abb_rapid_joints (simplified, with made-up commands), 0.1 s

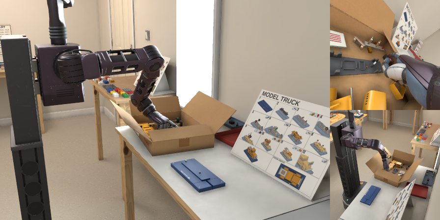R joints 96 -4 -140 97 69 -81 161, 469 -40 41, 8 -10 -99, 62 -77 13, 0, tips 34 70 72, 23 120 82, 5 34 54, -8 32 49, -18 32 46. Torso joints 685. Base. Camera -110 -1347 575, 39 88 -28, 91 -41 -1
MoveAbsJ [95.8,-3.7,-139.8,96.9,69.2,-80.6,160.5], v10, fine, tool0;
g_MoveTo 0.0;
Set_thumb [34.4,69.6,71.7];
Set_index [22.8,120.1,81.8];
Set_middle [4.8,33.5,53.7];
Set_ring [-8.0,32.1,49.1];
Set_little [-17.7,31.8,45.8];
Set_torso [684.9];
Set_base [0.0,0.0,0.0];

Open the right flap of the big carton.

MoveAbsJ [100.0,-0.6,-138.3,102.1,70.0,-81.5,160.1], v300, fine, tool0;
g_MoveTo 0.3;
Set_thumb [34.7,69.6,71.5];
Set_index [20.8,121.6,79.8];
Set_middle [4.8,33.4,53.7];
Set_ring [-8.1,32.0,49.1];
Set_little [-18.2,32.1,45.7];
